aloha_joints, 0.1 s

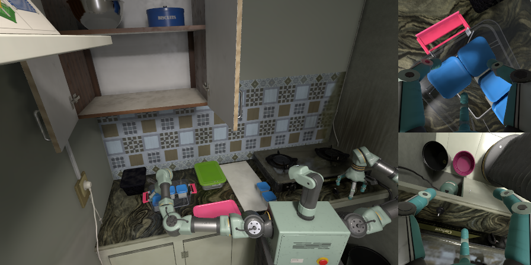R joints 138 76 -108 120 -120 141 81, 325 -399 1014, 0 0 -100, 0 100 0, 118, tips 0 -67 147, 58 34 146, -58 34 146. L joints 148 95 -126 83 -146 109 -36, 374 736 935, 31 30 -90, 91 17 37, 96, tips 0 56 147, 49 -28 146, -47 -28 147. Torso joints 245. Base. Camera -636 398 1864, 90 6 -43, 4 -100 -4
[2.584, 1.663, -2.196, 1.455, -2.544, 1.898, -0.622, 0.67, 0.000, 0.056, 0.147, 0.049, -0.028, 0.146, -0.047, -0.028, 0.147, 2.411, 1.335, -1.888, 2.087, -2.098, 2.457, 1.416, 0.83, 0.000, -0.067, 0.147, 0.058, 0.034, 0.146, -0.058, 0.034, 0.146, 0.245, 0.000, 0.000, 0.000]

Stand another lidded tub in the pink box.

[2.584, 1.651, -2.178, 1.456, -2.554, 1.928, -0.634, 0.68, 0.000, 0.056, 0.147, 0.049, -0.028, 0.147, -0.049, -0.029, 0.147, 2.411, 1.335, -1.889, 2.087, -2.098, 2.457, 1.416, 0.83, 0.000, -0.068, 0.146, 0.058, 0.033, 0.146, -0.058, 0.033, 0.146, 0.245, 0.000, 0.000, 0.000]
